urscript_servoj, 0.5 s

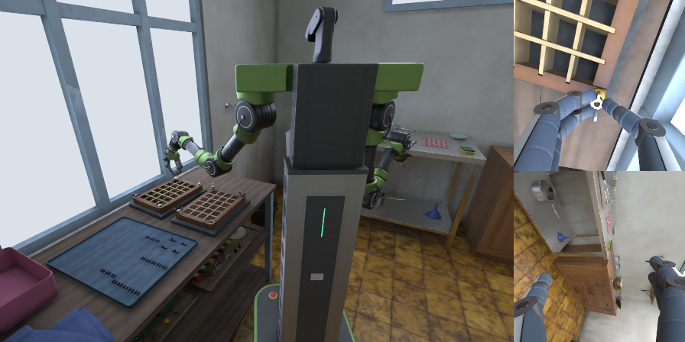R joints 48 2 131 0 -100 0, 432 -608 224, 65 -71 -28, 19 -21 96, 126, tips 0 -75 146, 12 74 147, -12 74 147. L joints 45 37 72 -17 -72 -155, 520 707 89, -1 0 -100, 34 94 -1, 7, tips 0 12 145, 12 -12 146, -12 -12 146. Torso joints 538. Base. Camera -904 222 721, 92 0 -40, -1 -100 -1
servoj([0.8388, 0.0407, 2.2890, 0.0052, -1.7370, -0.0012]) # right
rq_move(0) # right
set_thumb([0.000, -0.075, 0.146]) # right
set_index([0.012, 0.074, 0.147]) # right
set_middle([-0.012, 0.074, 0.147]) # right
servoj([0.7872, 0.6422, 1.2495, -0.2987, -1.2636, -2.7075]) # left
rq_move(241) # left
set_thumb([0.000, 0.012, 0.145]) # left
set_index([0.012, -0.012, 0.146]) # left
set_middle([-0.012, -0.012, 0.146]) # left
set_torso([0.538])
set_base([0.000, 0.000, 0.0000])

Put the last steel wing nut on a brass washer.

servoj([0.7875, 0.6378, 1.2358, -0.3003, -1.2454, -2.7018]) # left
rq_move(255) # left
set_thumb([0.000, 0.007, 0.144]) # left
set_index([0.012, -0.009, 0.145]) # left
set_middle([-0.012, -0.008, 0.145]) # left
set_base([0.000, 0.000, -0.0002])
